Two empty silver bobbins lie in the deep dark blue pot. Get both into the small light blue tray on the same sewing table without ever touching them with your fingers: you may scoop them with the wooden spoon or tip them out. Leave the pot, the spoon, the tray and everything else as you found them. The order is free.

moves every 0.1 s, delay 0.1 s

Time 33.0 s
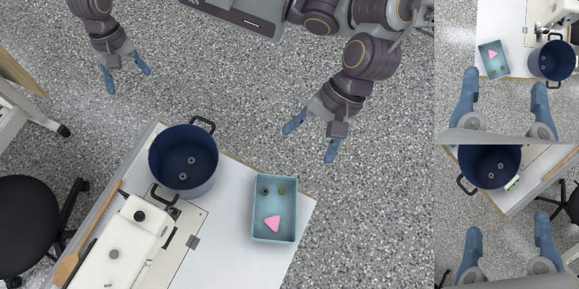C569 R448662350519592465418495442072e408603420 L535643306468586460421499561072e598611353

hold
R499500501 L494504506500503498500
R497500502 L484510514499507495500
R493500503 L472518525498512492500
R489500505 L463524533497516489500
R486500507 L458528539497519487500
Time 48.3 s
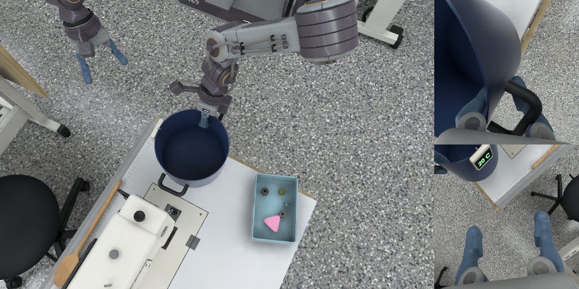C569 R434662357519592465418495442072e402607430 L485700343482595475533530589008e530607341

L494511497e483510502
hold
hold
hold
hold
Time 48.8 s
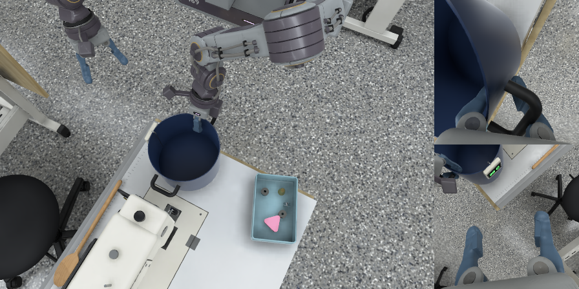C569 R434662357519592465418495442072e402607430 L483705342485595472535532588008e526609341

hold
L500498499498500500500
L500497498
hold
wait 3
L498503496499499501500
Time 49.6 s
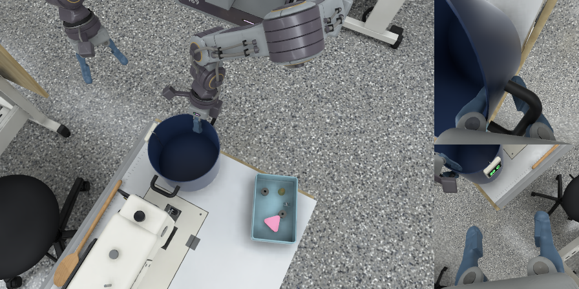C569 R434662357519592465418495442072e402607430 L483705342485595471536532588008e526609341

L497508494499499502500
L496513492500499503500
L497515493500500503500
L498514495
L499511497499500502500
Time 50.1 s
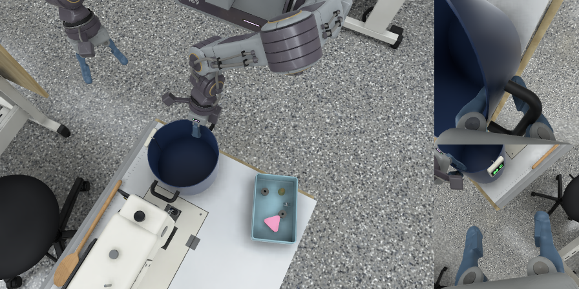C569 R434662357519592465418495442072e402607430 L482710340484595473534531589008e525613338

L499507498
hold
hold
hold
hold
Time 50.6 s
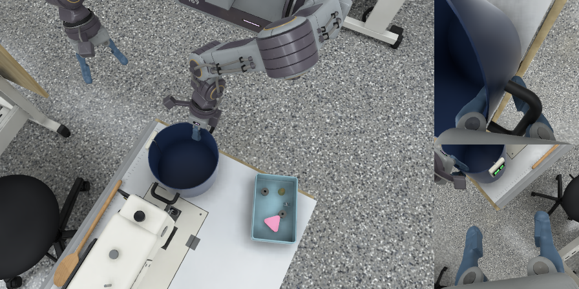C569 R434662357519592465418495442072e402607430 L482712339483594472534533588008e524615338

L500500499501500499540
L500500499501500499540
L500500499501500500540
L500500500501500500540
L500501500501500500540
L500500500501500500540
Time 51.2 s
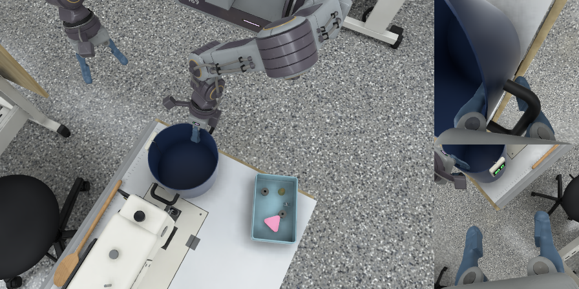C569 R434662357519592465418495442072e402607430 L482712339483595472534532588027e524615338

L500500500501500500540
L500500500
hold
hold
hold
